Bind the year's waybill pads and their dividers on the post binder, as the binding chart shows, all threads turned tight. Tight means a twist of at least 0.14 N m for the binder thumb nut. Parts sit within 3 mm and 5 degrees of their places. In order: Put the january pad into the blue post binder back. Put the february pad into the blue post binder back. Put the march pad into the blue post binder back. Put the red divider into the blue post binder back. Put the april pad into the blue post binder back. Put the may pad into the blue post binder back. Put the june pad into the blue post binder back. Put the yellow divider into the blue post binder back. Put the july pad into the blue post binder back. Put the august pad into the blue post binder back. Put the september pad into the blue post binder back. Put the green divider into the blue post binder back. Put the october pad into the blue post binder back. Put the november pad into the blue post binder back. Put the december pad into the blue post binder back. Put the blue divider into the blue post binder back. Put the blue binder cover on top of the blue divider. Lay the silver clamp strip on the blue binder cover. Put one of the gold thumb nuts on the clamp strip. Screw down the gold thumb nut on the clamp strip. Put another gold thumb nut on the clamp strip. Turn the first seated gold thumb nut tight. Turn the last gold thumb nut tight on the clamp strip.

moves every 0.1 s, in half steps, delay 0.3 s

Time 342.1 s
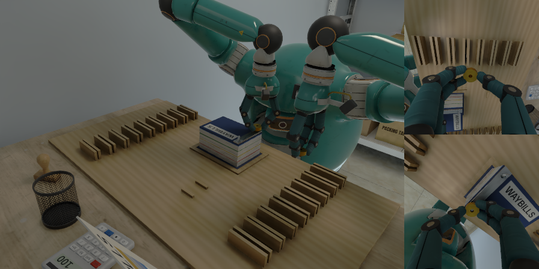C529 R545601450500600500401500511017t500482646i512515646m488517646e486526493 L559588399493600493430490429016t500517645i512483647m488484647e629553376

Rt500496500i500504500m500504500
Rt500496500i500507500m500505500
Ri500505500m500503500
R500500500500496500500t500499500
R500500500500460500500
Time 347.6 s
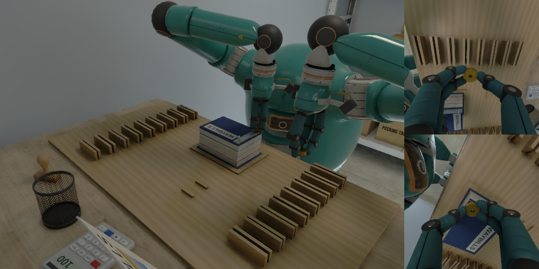C529 R545601451500600501487501401015t500483645i512516646m488515646e480538488 L558588399493600493430490429016t500517645i512483647m488484647e629553376

Rt500510497i500492498m500493498 Lt500488496i500509498m500511496
R500498500t500499500i500499500m500499500 Lt500487495i500509497m500512495
Rt500498500i500501500m500501500
Rt500497500i500503500m500503500 Li500510497
Rt500497499i500504499m500504499
R500494500t500493500i500508500m500509500
R498470502i500508500
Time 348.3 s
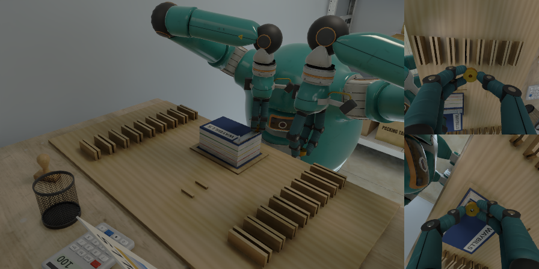C529 R545601451500600500487500401020t500480646i512517647m488516646e480538488 L559588399493600493430490429016t500517645i512483647m488485646e629553376

R490444505500504500500i500505500 L496500504
R463438515498512500500t500498500e483472549 L476502532502500498500
R432444525496522502500 L454506559
R406462534496528502500 L437508578504500496500
R398476537496530502500 L434508585506500496500
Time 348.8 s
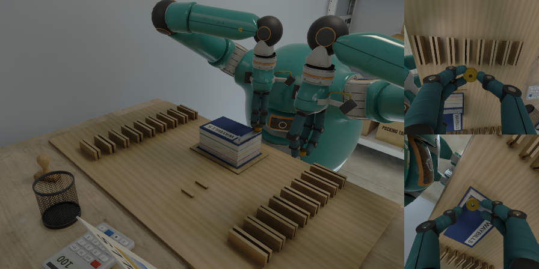C529 R543592451500600500485500401035t500473646i512526647m488525646e478534493 L558588400493600493430490429016t500517645i512483647m488485646e625552375

R398484537496532502500 L434508587506500496500
R398484537496532502500e463512599 L434508589504502496500e391484525
R398484539496532504500 L432510589504502496500e396484533
R398482539496532504500 L436510585506500498500
R398482537496532504500 L452522563
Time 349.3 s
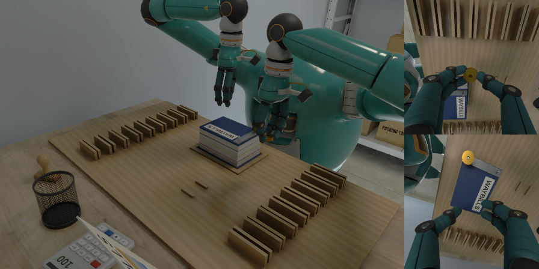C529 R517584461498600496458496409036t500473646i512526646m488525646e466535519 L541591422498600497430496429016t500517645i512483647m488485646e595549378

R402484535496530502500 L471532538502500500500
R422488527496524502500 L487522515502500500500
R445490520498518504500
R473494510
hold
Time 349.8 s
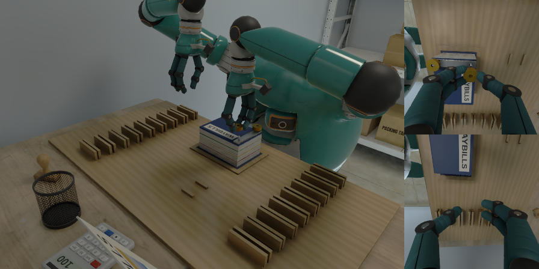C529 R489579471495600493434491425036t500473646i512526646m488525646e461541541 L528596440500600500429500429016t500517645i512483647m488485646e578550385

R500500500500500500500 L500500500
R500500500
hold
hold
hold
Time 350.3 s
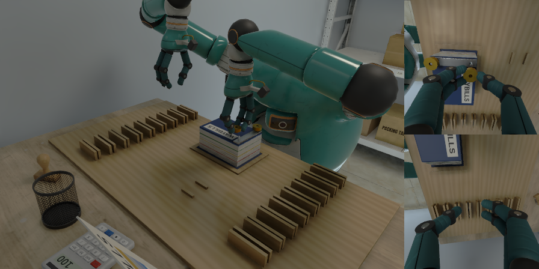C529 R484578473493600493430490429036t500473646i512526646m488525646e461542544 L528597440500600500429500429016t500517645i512483647m488485646e578550385

L504500496
L506500494
L507502491
L507502491
L505502492
L506502494
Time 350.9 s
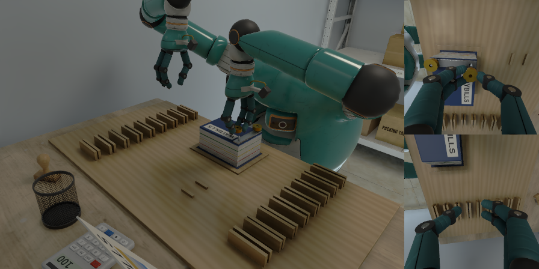C529 R484578473493600493430490429036t500473646i512526646m488525646e461542543 L529597438500600500429500429016t500517645i512483647m488485646e580550384

L504502496
L500504500i500510496m500511496
hold
L498504502
hold
